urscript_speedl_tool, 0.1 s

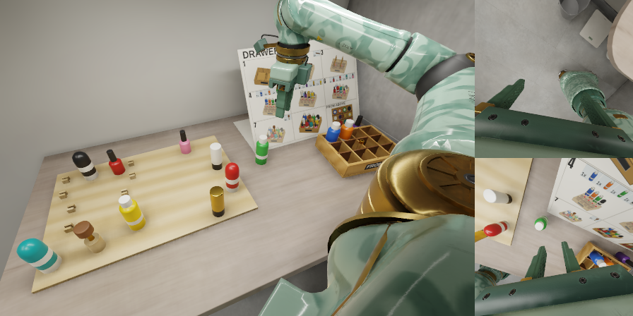R 116 284 499, 0 100 0, 50 0 86, 30. L -398 288 -173, -1 100 0, 75 1 66, 110. Base. Head -52 42. Camera 1285, 0 67 74, 100 0 0

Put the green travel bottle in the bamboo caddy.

speedl(in_tool([0.102, -0.094, 0.035, 0.00, 0.00, 0.00]), a=5) # right
rq_move(121) # right
speedl(in_tool([0.000, 0.000, 0.000, 0.00, 0.00, 0.00]), a=5) # left
rq_move(0) # left
set_base([0.000, 0.000, 0.00])
set_head([0.00, 0.00])
